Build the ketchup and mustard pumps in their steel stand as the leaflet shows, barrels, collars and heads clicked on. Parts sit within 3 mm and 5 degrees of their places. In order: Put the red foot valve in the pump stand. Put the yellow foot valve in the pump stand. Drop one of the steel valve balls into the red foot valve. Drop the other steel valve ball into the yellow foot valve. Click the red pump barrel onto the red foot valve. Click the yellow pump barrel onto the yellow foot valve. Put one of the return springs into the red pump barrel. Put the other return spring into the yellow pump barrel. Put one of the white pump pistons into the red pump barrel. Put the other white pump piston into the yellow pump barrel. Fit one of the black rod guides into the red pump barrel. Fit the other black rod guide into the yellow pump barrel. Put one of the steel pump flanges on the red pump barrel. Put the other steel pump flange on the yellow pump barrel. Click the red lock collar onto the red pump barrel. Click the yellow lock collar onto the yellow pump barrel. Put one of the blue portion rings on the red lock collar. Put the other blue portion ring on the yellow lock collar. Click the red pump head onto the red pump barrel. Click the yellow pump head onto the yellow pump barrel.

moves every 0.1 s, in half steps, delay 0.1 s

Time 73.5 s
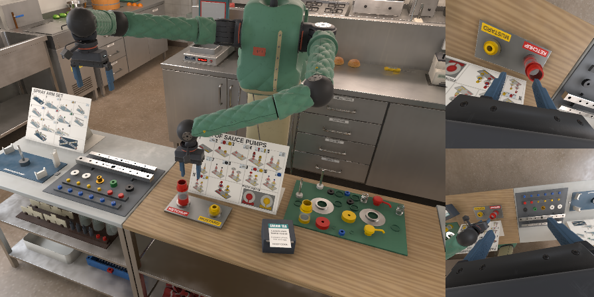C534 R390624520500600500403500523110e381596644 L470723524500600499403500524056e591630536

L616502480e591502487
L615504482e590508491
L615506482e588506495
L613504483e587504499
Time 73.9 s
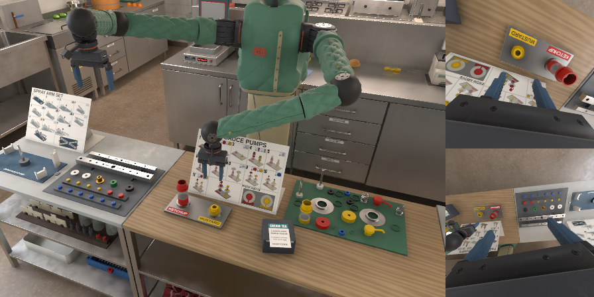C534 R390624520500600500403500523110e380596644 L493724520499600499403500524056e614627533

L618506481e590504502
L614506484e588504506
L615504482e585504509
L613504481e582504512
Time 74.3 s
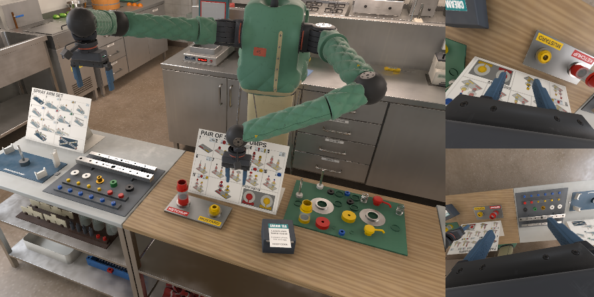C534 R390624520500600500403500523110e380596644 L517725516499600499403500524056e635626534

L613504481e586502516
L618506481e583506519
L613504481e580508522
L613504483e576506525
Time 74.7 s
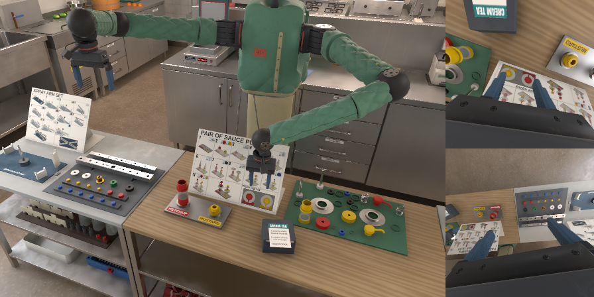C534 R390624520500600500403500523110e380597644 L540727512500600499403500524056e656625538

Re509506478 L615508482e579506528
L616504480e576502531
Re510510476 L615508482e573506532
L612502479e567500532
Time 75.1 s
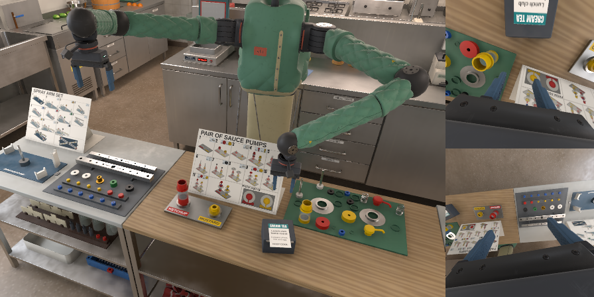C534 R390624520500600500403500523110e380596645 L564729508500600500403500524056e676624544

Re511514474 L601522485
L579526487
L547530491
L522532500
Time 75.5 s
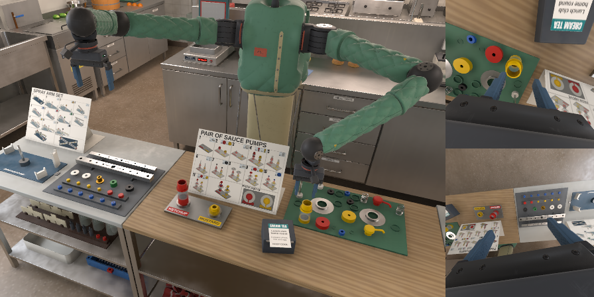C534 R390623520500600500403500523110e380596644 L584732504499600500403500524056e690623552

L504516500
hold
hold
hold
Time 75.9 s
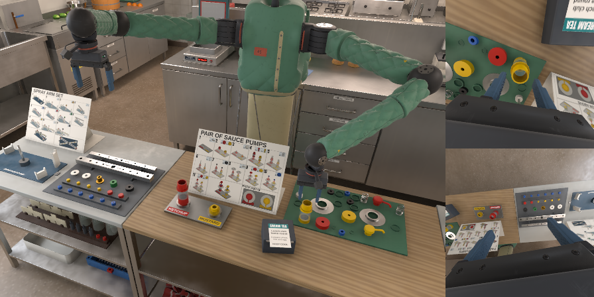C534 R390624520500600500403500523110e380597644 L586737504500600500403500524056e691626552

L503510503
L503526503
L501540503
L501542503
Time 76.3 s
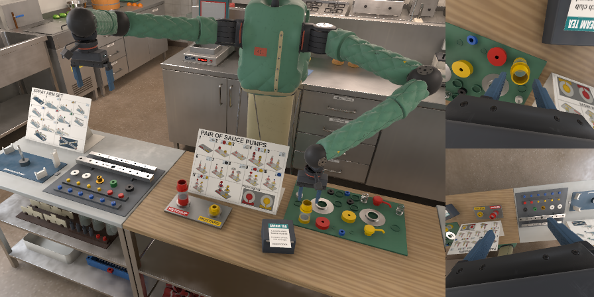C534 R390624520500600500403500523110e380596644 L586739504500600500403500524056e690627552

L501534503
L501524503
L501510503500500500500
hold
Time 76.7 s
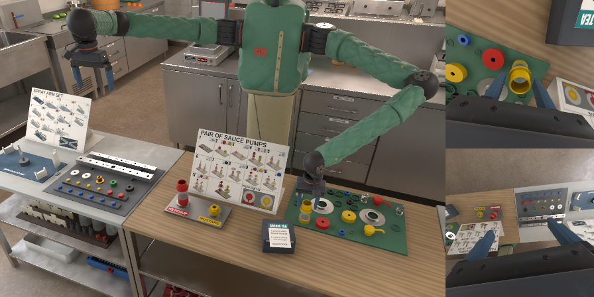C534 R390624520500600500403500523110e380597644 L586747504500600500403500524056e688631551

hold
L502496501500500500473
L502498501
hold
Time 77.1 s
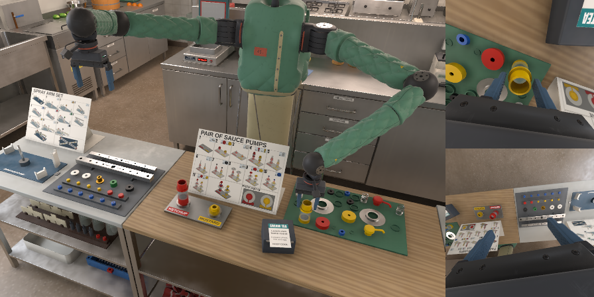C534 R390624520500600500403500523110e380596644 L586747504500600500403500524056e688632551

hold
hold
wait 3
L504480502
L502458501
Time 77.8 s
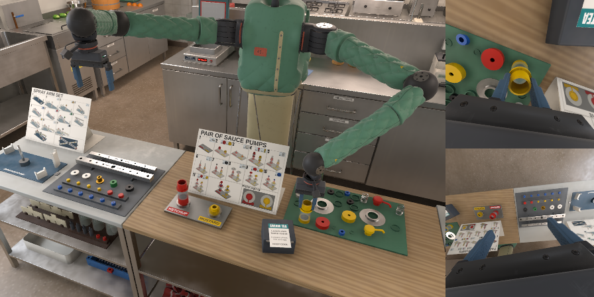C534 R390624520500600500403500523110e380596644 L586747504500600500403500524039e688632551

L496428500e499474497
L487410499e492462493
Re509502478 L471406497e480464485
L452422496e461478478
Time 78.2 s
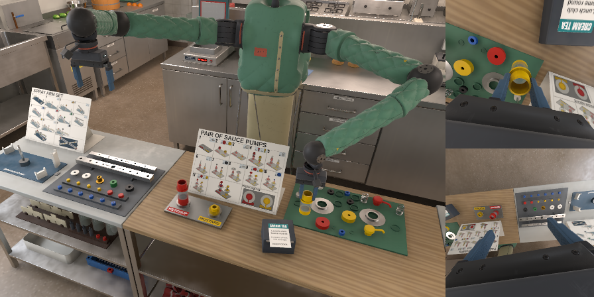C534 R390624520500600500403500523110e380597644 L584732503500600500403500524039e690625552

L424444491e434488465
L406476492e410502455
L395490494e397506452
Re509504478 L392492499
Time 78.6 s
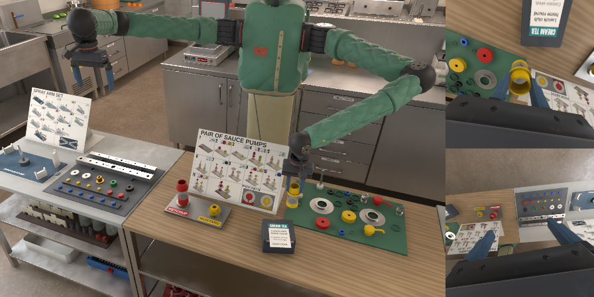C534 R390624520500600500403500523110e380596644 L567723502500600500403500524039e680621546

L394496507
L390496510
L396506516
L397502514
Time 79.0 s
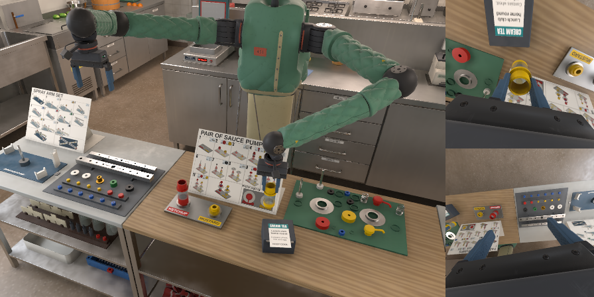C534 R390624520500600500403500523110e380596644 L544723502501600500403500524039e660622538

L392506517e386526478
L393508519e386522482
L391506523e387524486
L395508524e389528492
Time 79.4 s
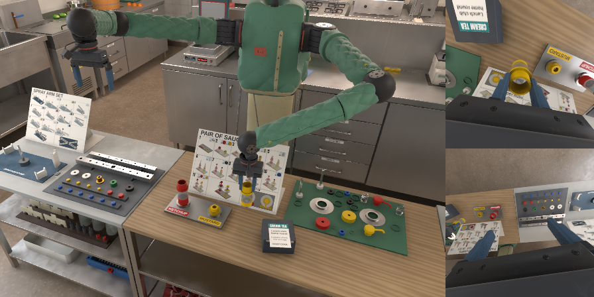C534 R390624520500600500403500523110e380596644 L521725506501600500403500524039e640625534

L397510525e391530497
L399516526e392534501
L410526524e396540505
L426532517e410540509
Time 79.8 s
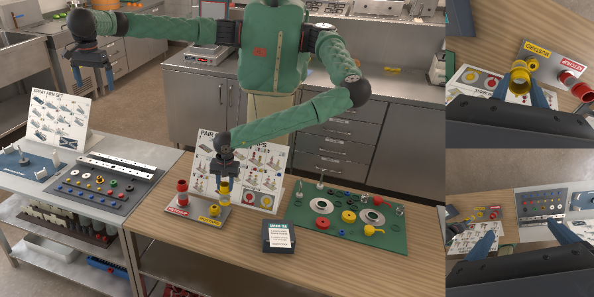C534 R390624520500600500403500523110e380597644 L500729510500600500403500524039e620629533

L457530511
L487526506
L501510503
hold
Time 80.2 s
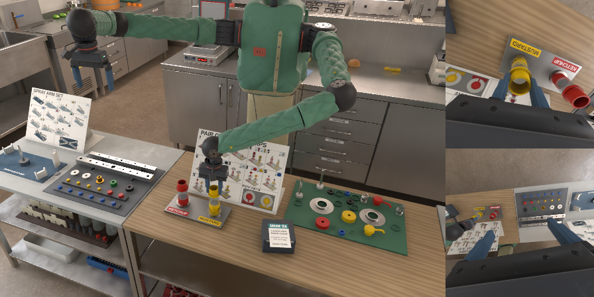C534 R390624520500600500403500523110e380596644 L491735512500600500403500524039e609634534

hold
hold
L502498501
L502500501
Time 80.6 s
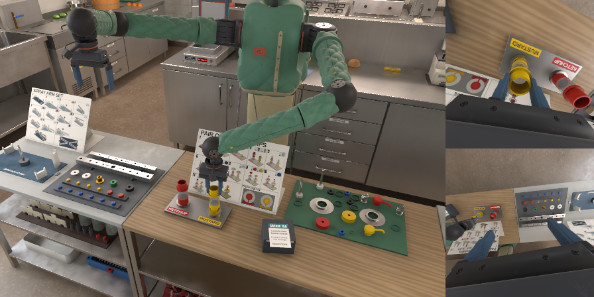C534 R390624520500600500403500523110e380596644 L491735512500600500403500524039e609634534

L502502501
L502504501
L502506501
L504506502
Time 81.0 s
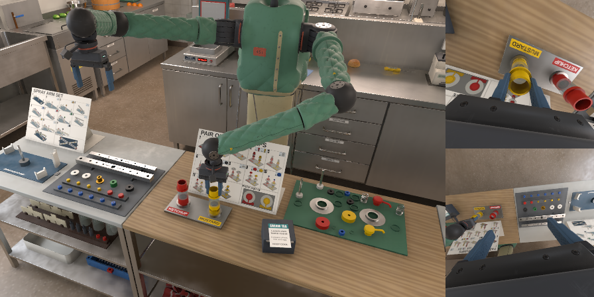C534 R390624520500600500403500523110e380596644 L491737512500600500403500524039e608635534

L503506503
L504508502
L504510502
L504514502
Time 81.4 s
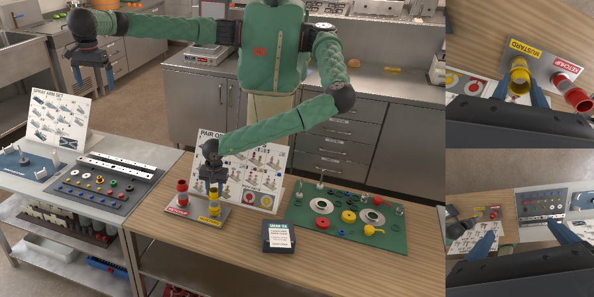C534 R390624520500600500403500523110e380596644 L491738512500600500403500524039e608636534

L504516502
L504518502
L504520502
L504516502
